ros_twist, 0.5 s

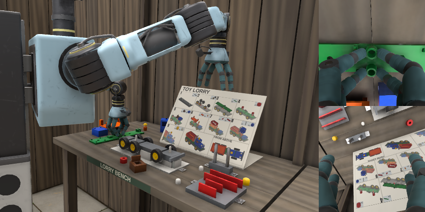R 562 -93 306, 0 0 -100, 0 100 0, 112, tips 19 -66 131, 19 66 131, -19 66 131, -19 -66 131. L 351 340 26, 0 0 -100, -96 -27 0, 14, tips 19 15 131, 19 -16 131, -19 -16 130, -19 15 131. Base. Camera -83 -817 389, 49 85 -18, 87 -49 4

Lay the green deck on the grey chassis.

right_twist: {linear: {x: 0.000, y: 0.000, z: 0.000}, angular: {x: 0.00, y: 0.00, z: 0.00}}
right_gripper: {position: 0.112}
right_thumb: {thumb_x: 0.000, thumb_y: 0.000, thumb_z: 0.000}
right_index: {index_x: 0.000, index_y: 0.000, index_z: 0.000}
right_middle: {middle_x: 0.000, middle_y: 0.000, middle_z: 0.000}
right_ring: {ring_x: 0.000, ring_y: 0.000, ring_z: 0.000}
left_twist: {linear: {x: 0.002, y: -0.013, z: 0.087}, angular: {x: 0.00, y: 0.02, z: 0.07}}
left_gripper: {position: 0.000}
left_thumb: {thumb_x: 0.000, thumb_y: 0.000, thumb_z: 0.000}
left_index: {index_x: 0.000, index_y: 0.000, index_z: 0.000}
left_middle: {middle_x: 0.000, middle_y: 0.000, middle_z: 0.000}
left_ring: {ring_x: 0.000, ring_y: 0.000, ring_z: 0.000}
cmd_vel: {linear: {x: 0.000, y: 0.000}, angular: {z: 0.000}}
